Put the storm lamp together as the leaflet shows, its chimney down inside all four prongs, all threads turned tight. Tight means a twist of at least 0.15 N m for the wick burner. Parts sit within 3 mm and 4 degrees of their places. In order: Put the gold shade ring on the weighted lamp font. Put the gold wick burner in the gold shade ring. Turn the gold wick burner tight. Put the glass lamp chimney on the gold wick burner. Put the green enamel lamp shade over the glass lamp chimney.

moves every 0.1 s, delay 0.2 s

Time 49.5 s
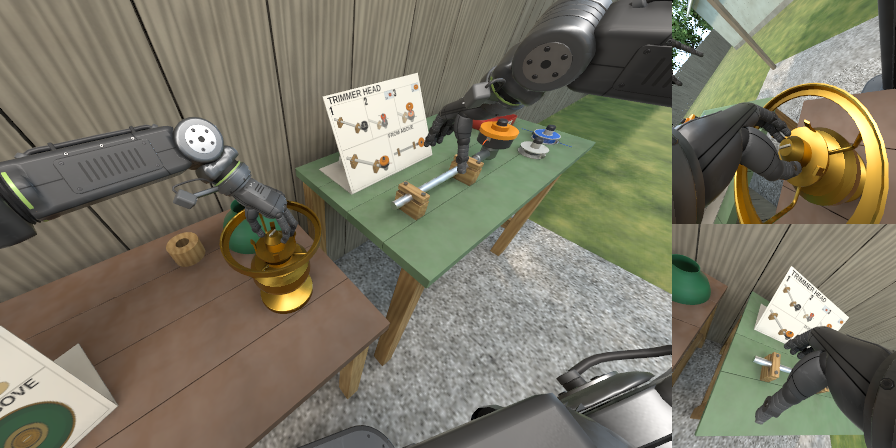C545 R549561354500600500472500596080t513490603i518589604m503590605r489590602l476588586e609520278 L468595335498600500400498496037t511486604i520437605m505436605r492464547l482465543e400543279

L501499498501436498500r500502505e520424478
L501498498501440498500r500501503l501502505
L500498498501446499500r500503504l500501502
L497498498501451499500r500502503e578428488
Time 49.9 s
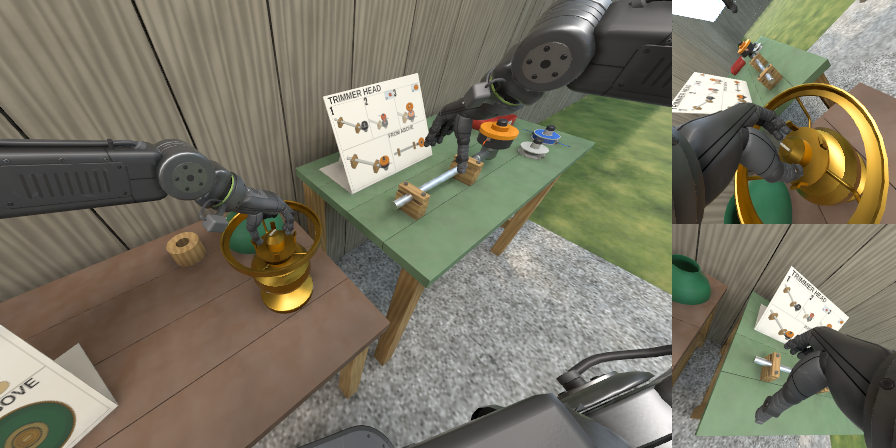C545 R549561354500600500472500596080t513490603i518589604m503590605r489590602l476588586e609520278 L469595335499600500429499430044t512489604i520432605m505432605r492465551l482466546e403522271

L496499498500453500500l500500501e553461495
L497499498500447500500r500500502e522494506
L497499500501439501500r500499502l501501503e504516519
L498499501502432501500e502530529
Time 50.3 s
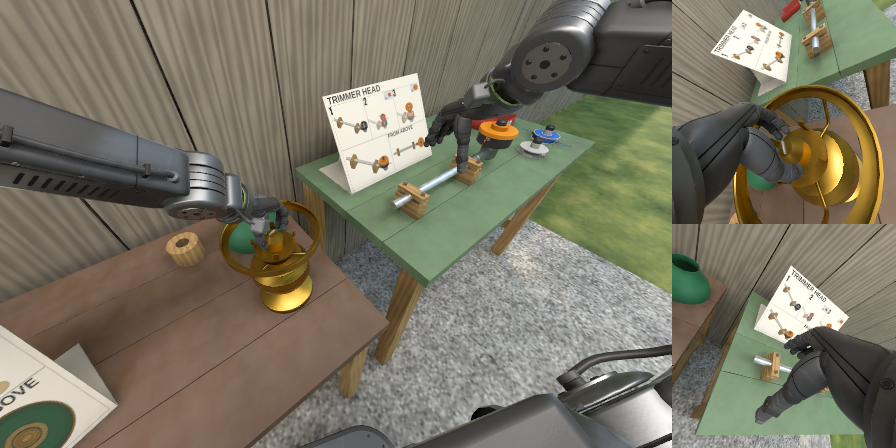C545 R549561354500600500472500596080t513490603i518589604m503590605r489590602l476588586e608520278 L468595335500600499477499403045t512489604i520432605m505432605r492467554l482467548e421505269

L498498501502429501500l500500501e515530533
L499499499501428501500l500500501
L500500498500429501500e553507523
L500508497500441501500
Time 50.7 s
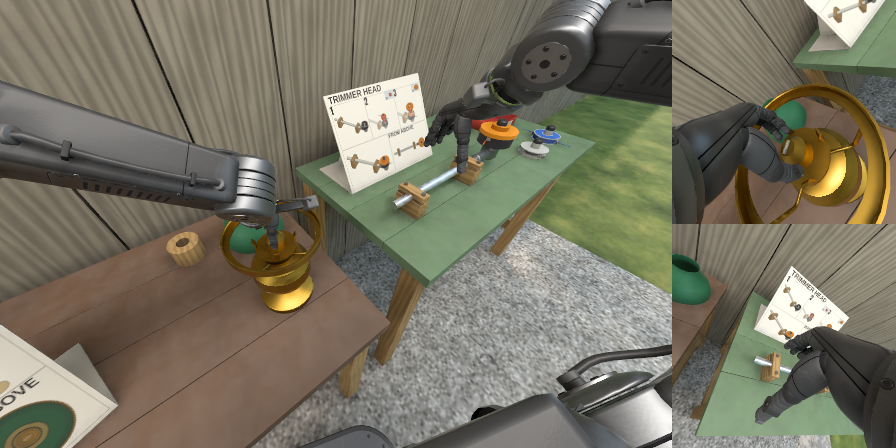C545 R549561354500600500472500596080t513490603i518589604m503590605r489590602l476588586e609520278 L468594335501600500551499414045t512489604i520432605m505432605r492467555l482467550e424513278

L500515497500455502500e536515519
L500515498500473502500e517519516
L499510498500487501500e507514511
hold
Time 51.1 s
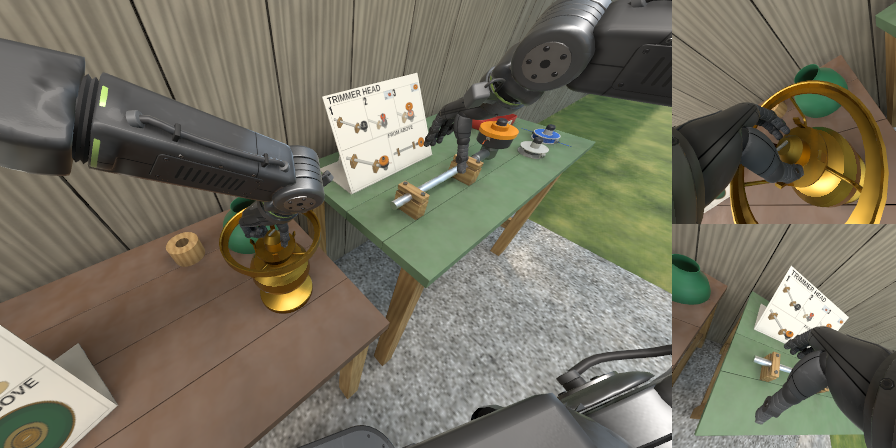C545 R549561354500600500472500596080t513490603i518589604m503590605r489590602l476588586e608519278 L468598335500600500589500455045t512489604i520432605m505432605r492466555l482467550e436516284

hold
L500500498
hold
L500502500t501495500i500505500m500505500
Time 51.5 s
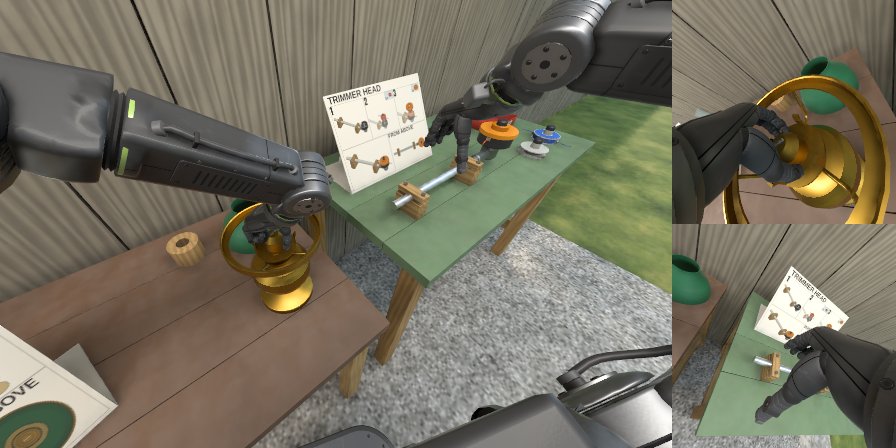C545 R549561354500600500472500596080t513490603i518589604m503590605r489590602l476588586e609520278 L468599335500600500591500459045t512489604i520432605m505432605r492466555l482467550e437518285

L500506500500501500500m500510500
L500508500500504500500i500505500m500505500e497508504
L500507500500508500500t500499500i500505500m500505500e496504502
L500507499500520500500t500501500i500505500m501500500e492497497
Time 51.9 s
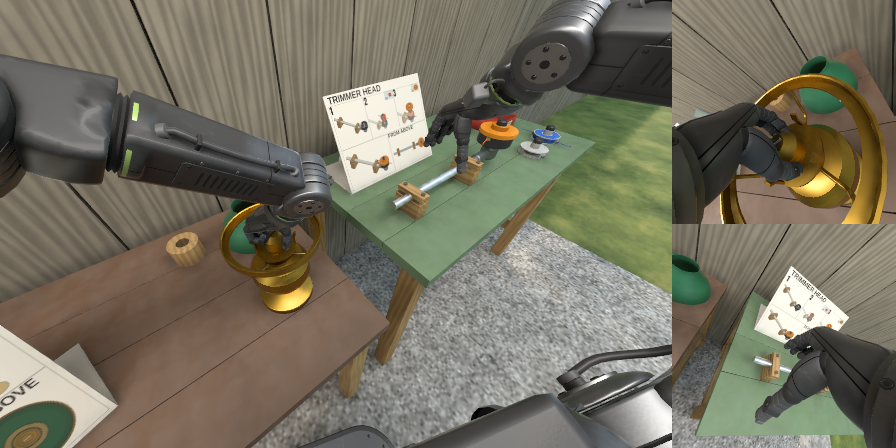C545 R549561354500600500472500596080t513490603i518589604m503590605r489590602l476588586e609520278 L468600335500600500591500458037t513487604i520437605m505438605r492466555l482467550e437518285

L499507500500539500500t500495500i500503500m500502500e481492490
L500507499499557500500t502477495i499510498m500510497r500500498l500500498e459498487
L500507498499568500500t505461486i498518494m499518493e435516487
L499507498499572500500t506455481i498522493m499521491r500500497l501500498
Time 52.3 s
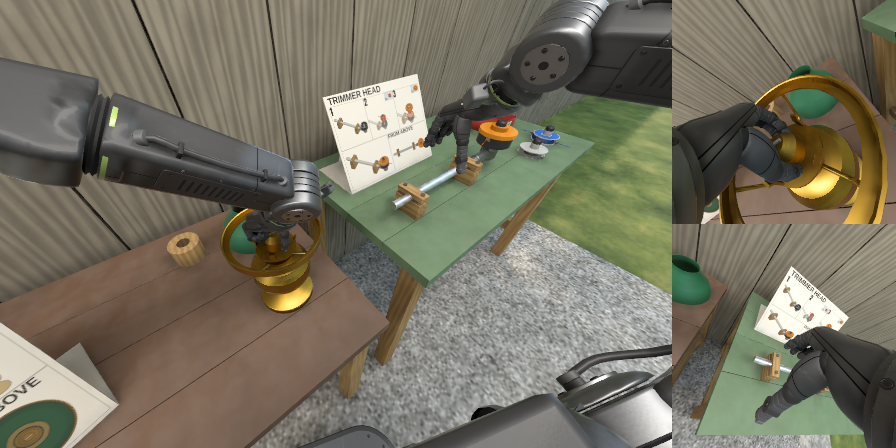C545 R549561354500600500472500596080t513490603i518589604m503590605r489590602l476588586e608520279 L468600336500600501571500429036t512487604i520438605m505439605r492466555l482467550e431516283

L499507498500573500500t506457480i497522493m500522491l501499498
L499506498501571500500t506457480i497522493r500500498e447517480
L499507497500568500500r500500498l500500498e461512482
L499507497500564500500t505459482i498521494m499521492r500500498l500500498e472511487
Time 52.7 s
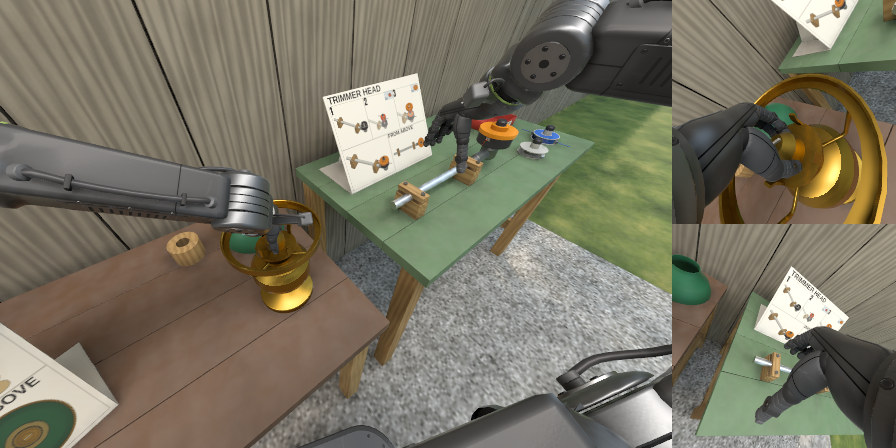C545 R549561354500600500472500596080t513490603i518589604m503590605r489590602l476588586e609520279 L468600336500600500498500400031t513484604i520440605m505440605r492466552l483466547e410522277

L499506498500560500500t504463485i498519495m499519493r500500498e471528493
L499506498501557499500t503469489i498516496m499516495r500500498l500500498e466554499
L498506499500557499500t502475493i499513498m501513497r500500498e470569505
L498506499500562499500t502478494i499511498m501511497r500499498l500499498
